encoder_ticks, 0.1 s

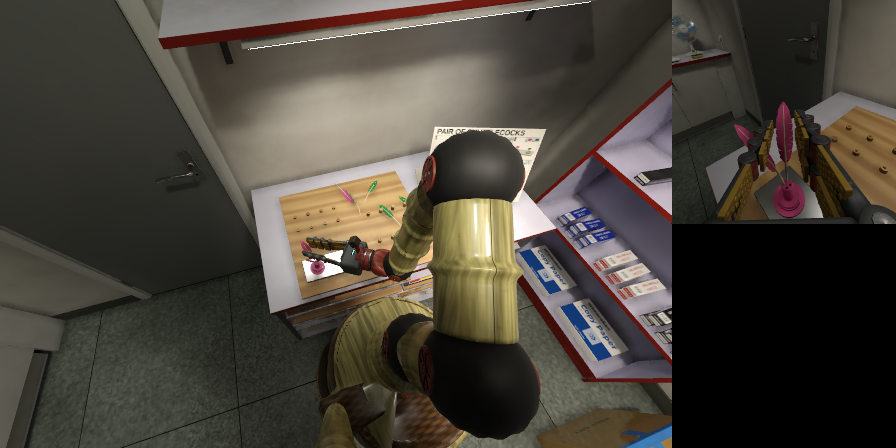R joints 24 -12 69 122 106 73 4, 400 113 165, 63 72 -29, 75 -66 -5, 28. Torso joints 241. Camera 39 166 898, 49 -19 -85, -35 -94 0
2325,1910,2830,3438,3256,2876,2093,28,241

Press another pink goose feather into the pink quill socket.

2335,1871,2774,3482,3222,2862,2132,31,241
